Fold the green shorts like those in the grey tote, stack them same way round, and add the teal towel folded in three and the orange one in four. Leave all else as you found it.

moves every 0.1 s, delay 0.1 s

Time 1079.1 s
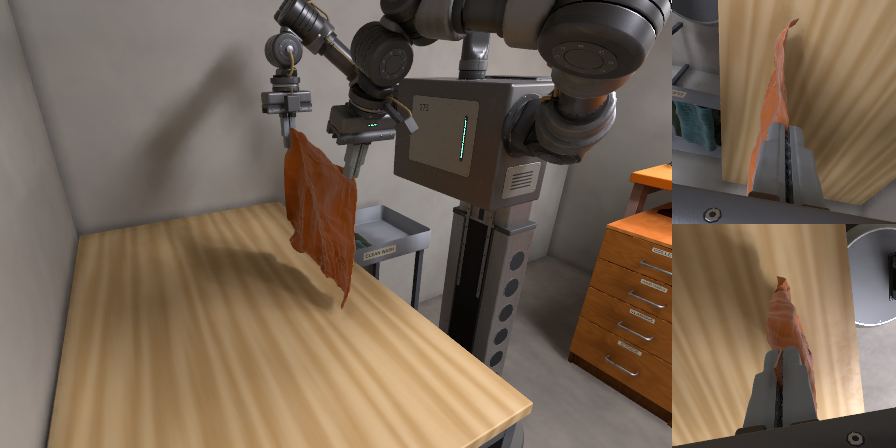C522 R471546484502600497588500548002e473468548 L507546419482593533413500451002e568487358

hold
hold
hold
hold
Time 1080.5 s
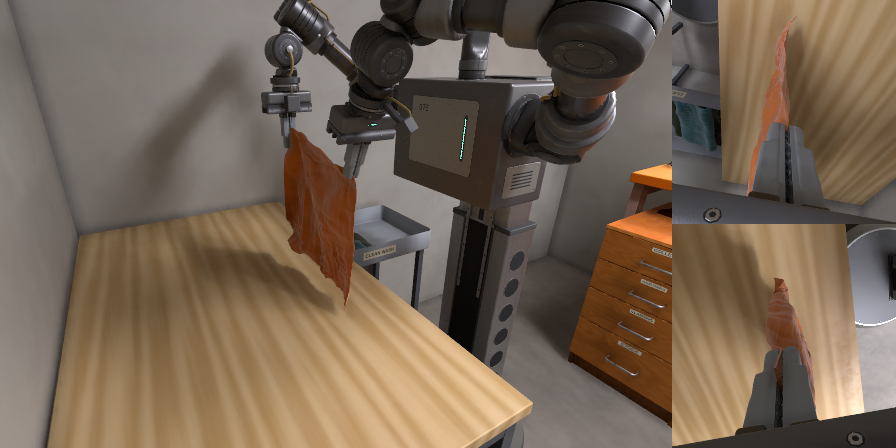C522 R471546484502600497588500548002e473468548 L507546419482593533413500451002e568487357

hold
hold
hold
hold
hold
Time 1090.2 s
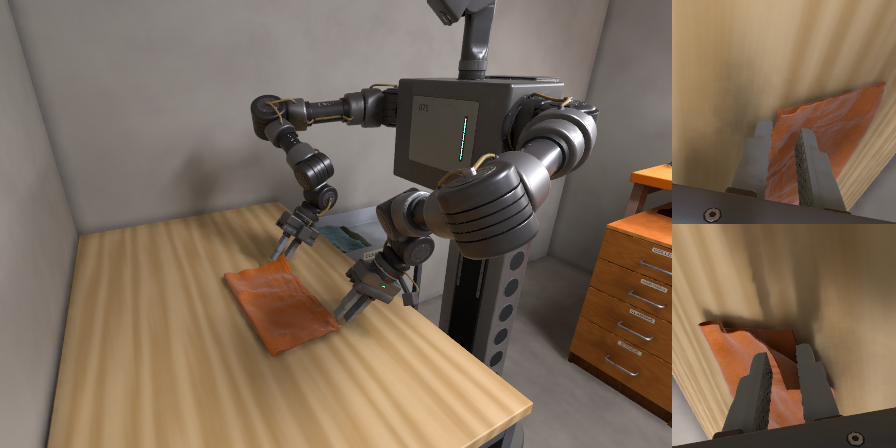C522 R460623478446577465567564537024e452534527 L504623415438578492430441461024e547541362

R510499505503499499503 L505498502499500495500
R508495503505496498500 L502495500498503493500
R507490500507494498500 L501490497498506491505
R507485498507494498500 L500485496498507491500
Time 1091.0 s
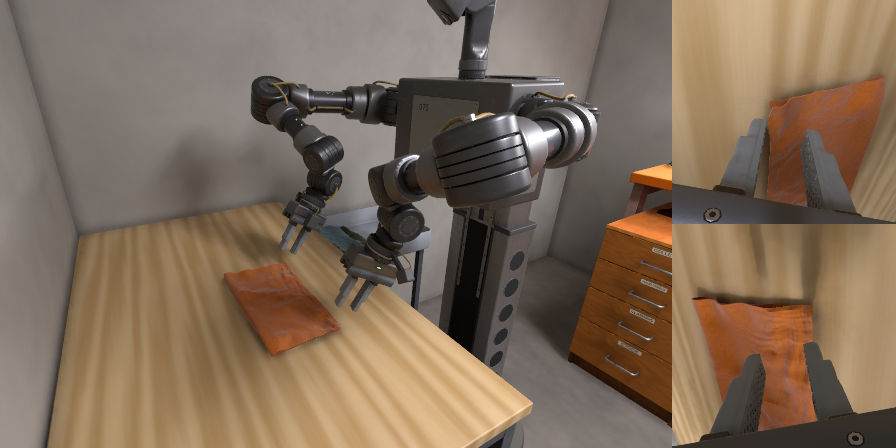C522 R467613477454584472564554555032e455518518 L505613413455589494414455474034e544523363

R508485489508492498504e506479492 L494485492498509492500
R508489487508488500500e504485494 L492489493498513493500
R509492484509485501500e505491490 L490492492497517494503
R510492481509483502500e507491486 L488492491497518494500
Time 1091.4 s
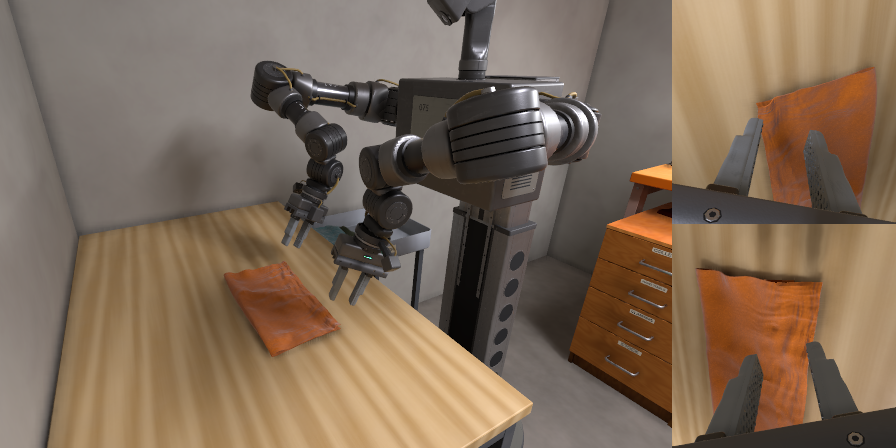C522 R470609473458587475557547567036e457512516 L502609410463593496408463488037e547519361

R510492478509483502503e509490483 L485492488497518494500
R511493475508483502500 L484493488498518494500
R512494473508484502500 L482494487498518494503e500491502
R513495472509483502500 L481494487497518494500
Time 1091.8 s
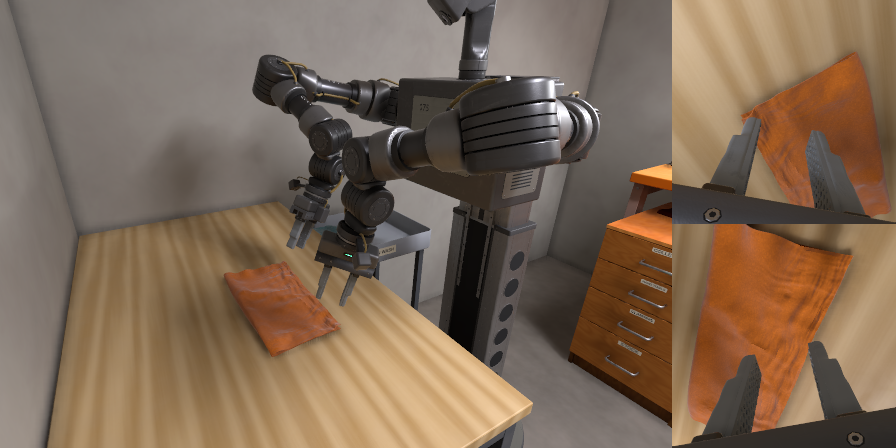C522 R475606462462590476535538586039e462508507 L495606405472596502405472516040e549515360

R513495472509484502503 L481495487497518494500
R513496472508484502500 L483496488497518494500
R513497472508484502500 L484497489497517494503
R512498473509483502500 L485498490497518494500
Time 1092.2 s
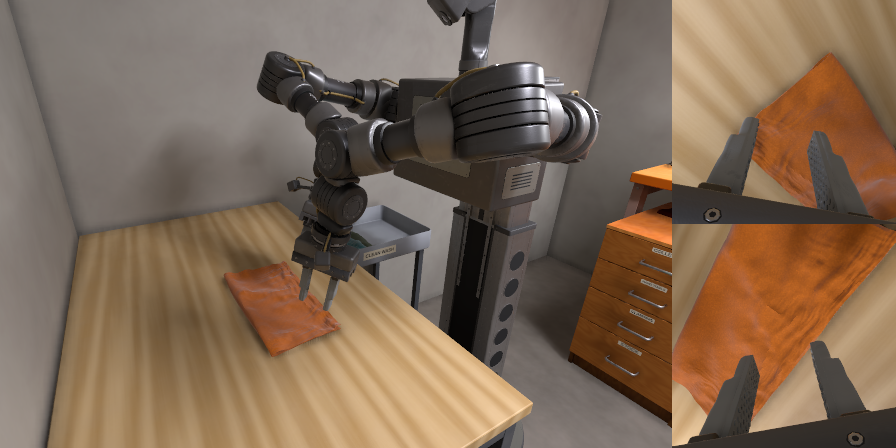C522 R479604452464591479517528594042e466507500 L489604401480598504409480537043e547513362

R512498474508484502500 L486499492498517495500
R511500475507486502500 L488500493499515496500
R511500475506487501503e517498479 L488500495500513497500
R511501475506488501500 L488501496500512498500
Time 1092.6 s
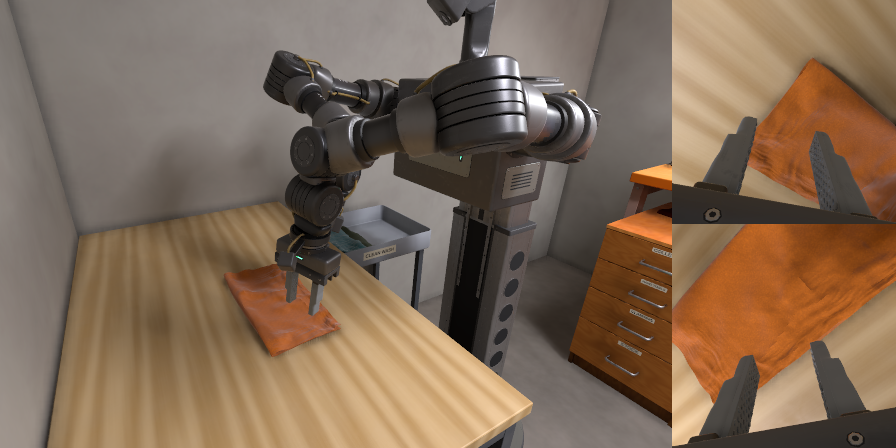C522 R484604440467593482493516598042e473506489 L483604397488599505420487559043e541511368

R511501475505488502500 L488501497500512498500
R512502476505488502500 L489502498499512498500
R511502476506488502500 L488502499499512498500
R511503476506489501500 L489503501500512498500
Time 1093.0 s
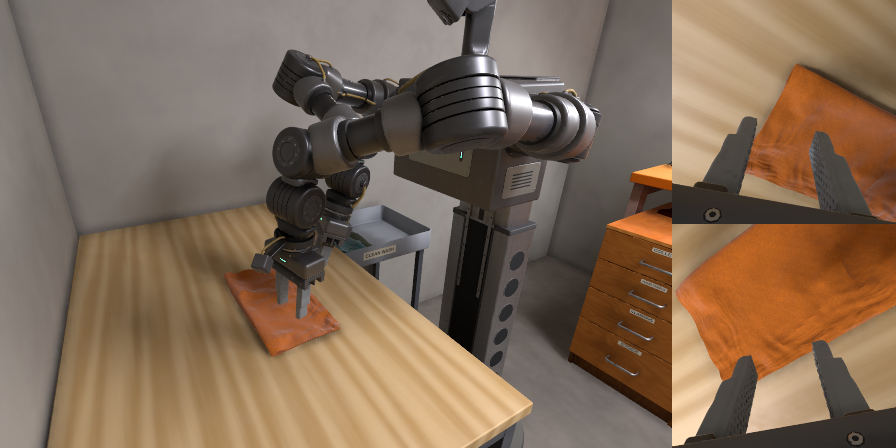C522 R489605430467593484477508597045e481507480 L478605396493600506431490572043e537511373

R511503475506488501500 L489503502500512498503
R511504475505488501500 L489504502500512498500
R511505475505488502500 L489505503500513498500
R511506475506488502500 L490506503500513497500
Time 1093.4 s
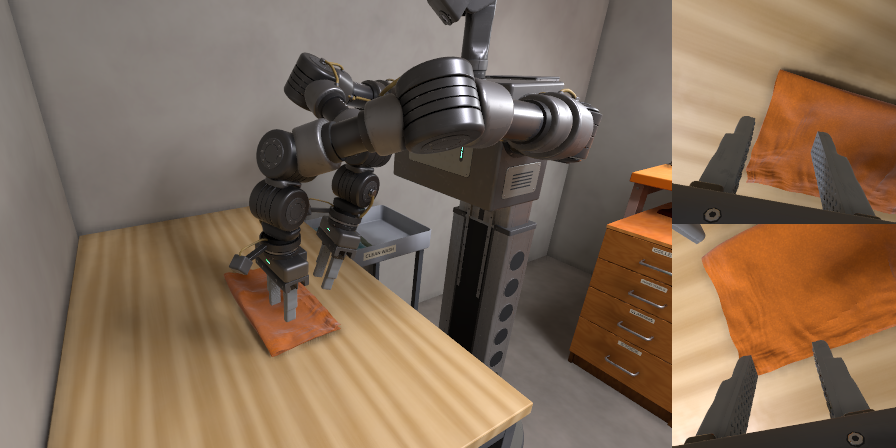C522 R493606420468594487461500592045e488509473 L474606397497600508444492582046e532513379

R509504480505490502500 L493505503500510498500
R505502490 L496502502
L499500501
hold
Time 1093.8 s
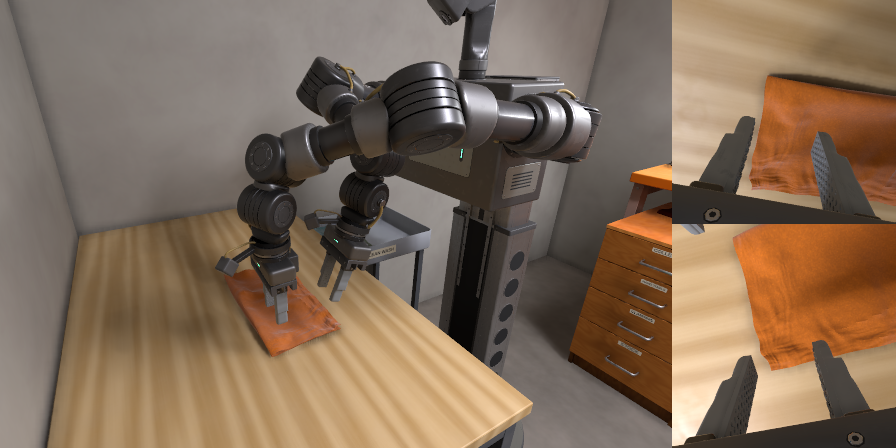C522 R495608415467594488453495588045e494511468 L472608398499600508451493587046e529514383

hold
hold
hold
R500508498 L500509500
R500517496500500500497 L500518500499500500497
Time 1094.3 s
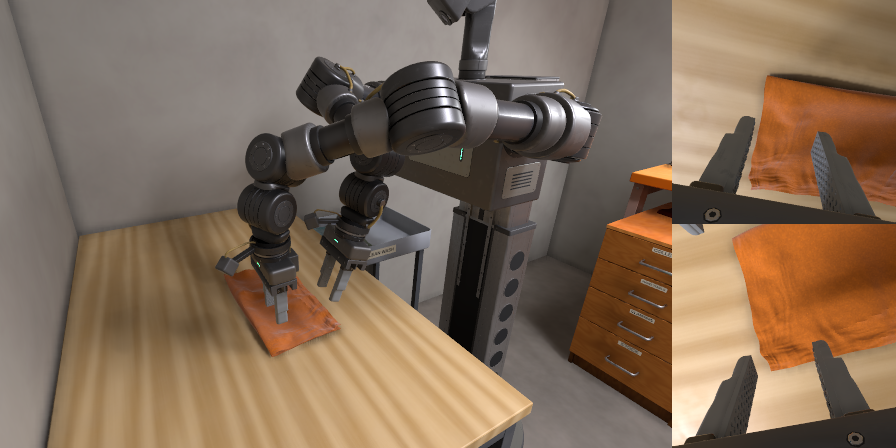C522 R495608415467594488453495588045e494511469 L472608398499600508451493587046e529513383

R500523495e500527495 L501524499
R501523494501500500500e498532497 L500524498
R501523494e498535498 L500524499
R501522494e499536498 L500523500500501499497
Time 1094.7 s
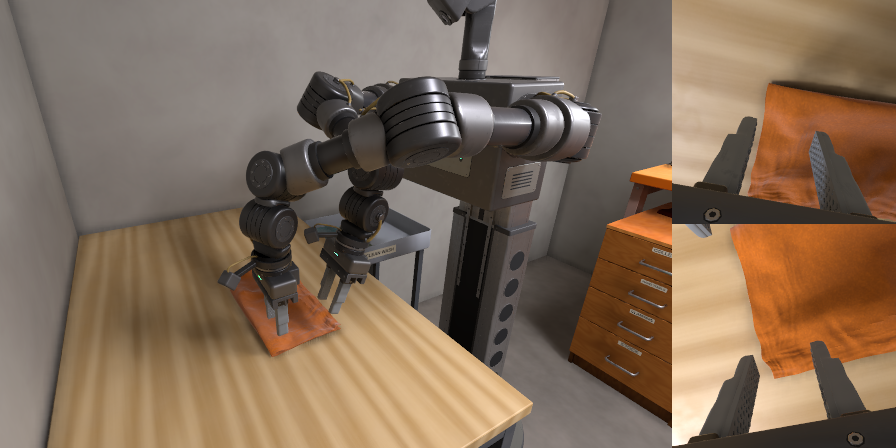C522 R495617413468594489453494588042e494523467 L472617398499600507451493587043e528521384

R501521495e500537499 L501523500
R500520496500501501497e501534501 L500521500
R500514498500501501497e503523499 L500515500
Re502510499 L500505499
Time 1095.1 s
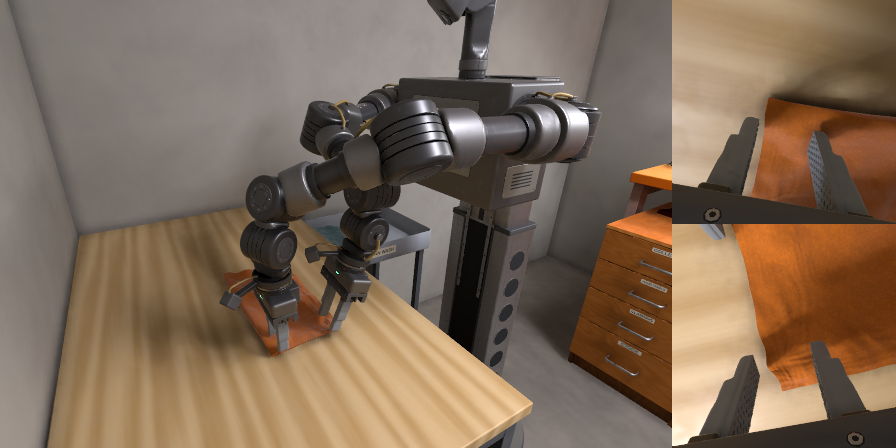C522 R495625411467594490454493589039e494536467 L472626398501600507452494587040e526527385

hold
hold
hold
hold
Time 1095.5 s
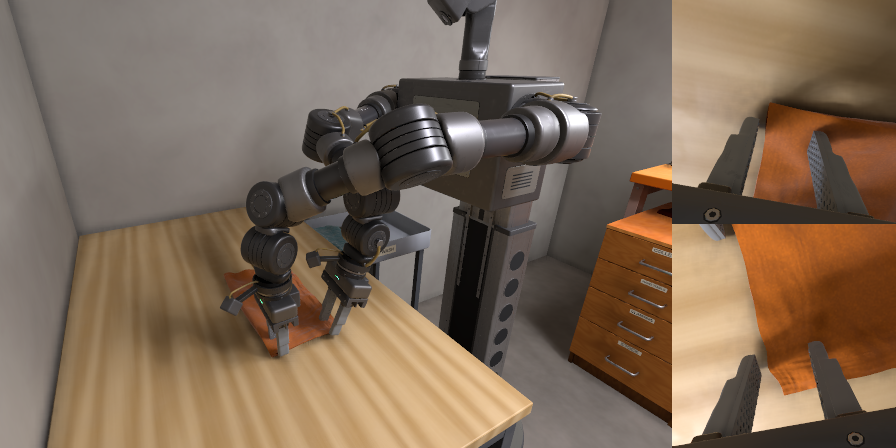C522 R495626411467594490454493589039e494536467 L472626397500600507452494587040e526527385

hold
R500500500 L500501500
R500501500500499499500 L500501500501499501500
R500502500 L500502501
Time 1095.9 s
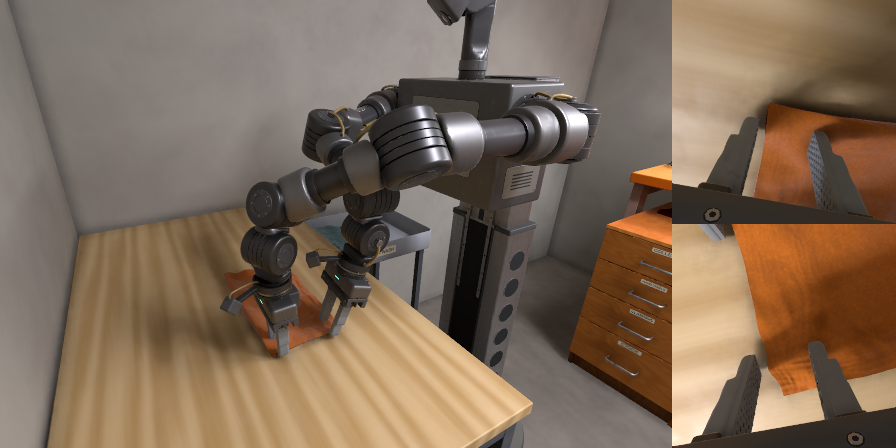C522 R495626411467594490454493589039e494536467 L472627397500600507452494587040e527527385

R500503500 L500503500
L500503501
R501502500 L500502500
R500502500 L500502500
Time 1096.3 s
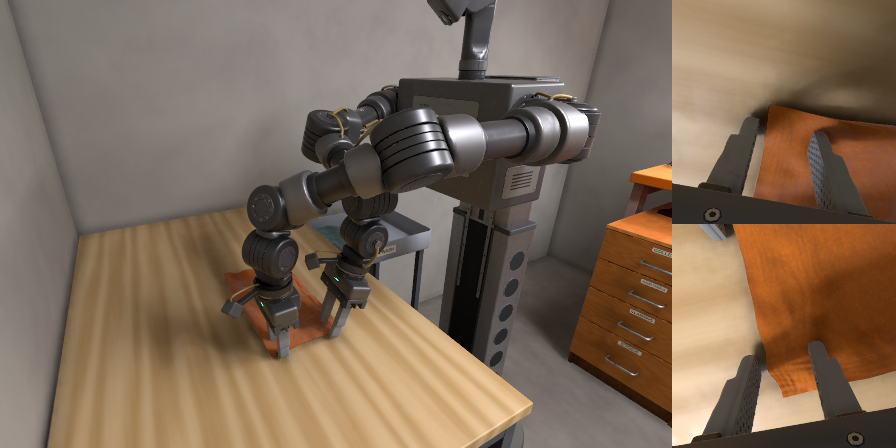C522 R495627411468594490453494588039e494537467 L472628397500600508451493587040e527528384

R500502500 L500503500
R500502500500500501495 L500503501500500500494
R499502502 L499503502501500501500
R498502503501501501490 L499503503501500501490
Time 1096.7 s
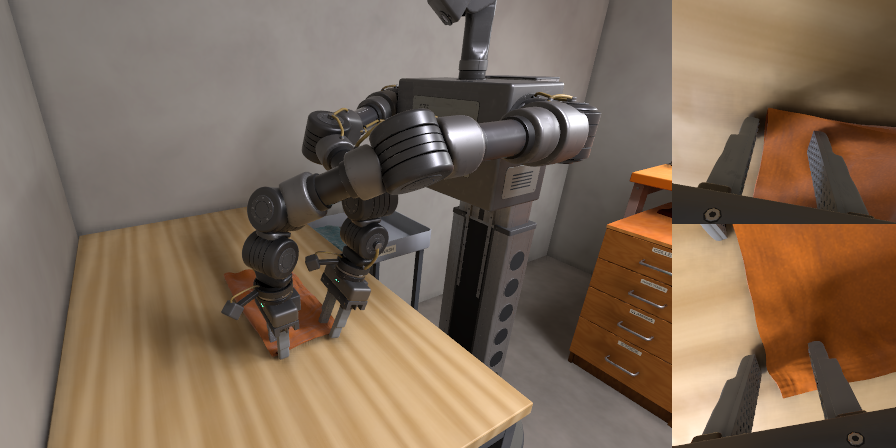C522 R496628411467594490453493588034e494538467 L472628397499600508451493587034e527528384

L498502505502501501500
R498502503502501500494 L497502506502501500494
R497502504 L497503506502500501500
R497502504502500501494 L497503505502500501494
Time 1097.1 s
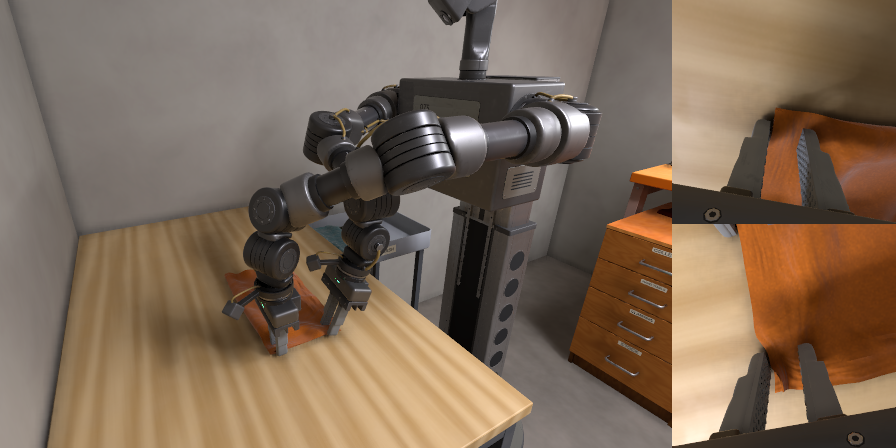C522 R495628411466594491454492589023e495538466 L472628398499600509451492587023e527529384

R496502505 L497502506503500501500
R496502504502501501493 L497502506503500501493
R496502505 L497503505
R498503504501501500496 L497503504502501501496
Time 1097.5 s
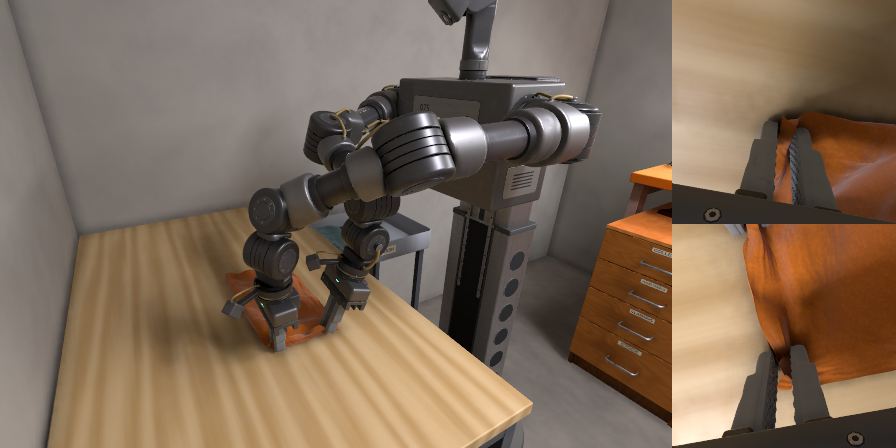C522 R494628413465593493455490589012e495538466 L471628399497599511451489587012e527529384

R498502504501500500500 L497502504
R497502504502500501500 L498502504502500501495
R497503504502501501500 L498503504
R498502503 L499503502
